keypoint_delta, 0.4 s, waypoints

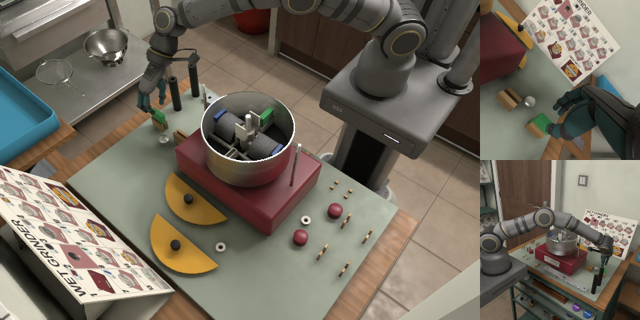R -218 728 707, 1 100 0, -64 0 -77, 25, tips 12 20 104, 20 58 106, 6 58 106. Base. Camera 828, 0 81 59, 100 0 0

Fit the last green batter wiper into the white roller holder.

R499533501497500497502500505t500500501i500500500m500500500 B500500500
